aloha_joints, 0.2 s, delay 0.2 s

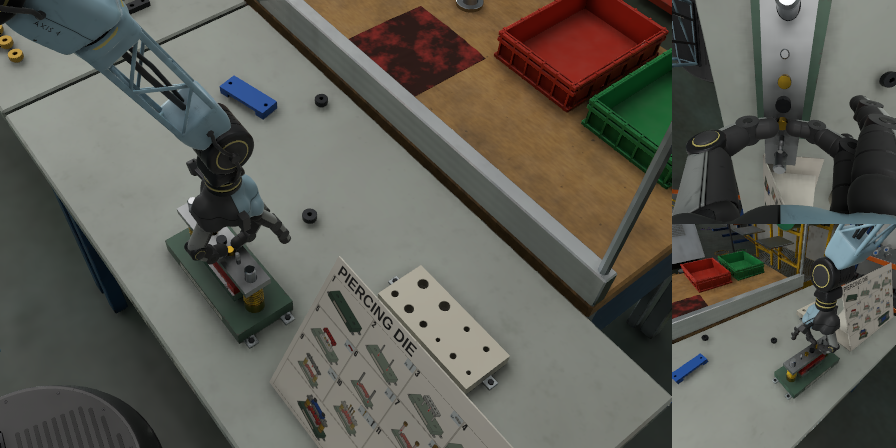R joints 12 30 11 125 -13 28 -2, 564 -31 980, -5 -1 -100, 98 20 -5, 8, tips 0 -19 157, 30 94 176, 0 13 159, -30 95 176. Torso joints 607. Base. Camera 389 -820 2118, 26 54 -80, 90 -43 0
[0.212, 0.531, 0.185, 2.189, -0.233, 0.488, -0.042, 0.05, 0.000, -0.019, 0.157, 0.030, 0.094, 0.176, 0.000, 0.013, 0.159, -0.030, 0.095, 0.176, 0.607, 0.000, 0.000, 0.000]

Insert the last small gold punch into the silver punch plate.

[0.216, 0.520, 0.189, 2.190, -0.229, 0.497, -0.046, 0.09, 0.000, -0.022, 0.157, 0.030, 0.096, 0.175, 0.000, 0.017, 0.159, -0.030, 0.097, 0.175, 0.607, 0.000, 0.000, 0.000]
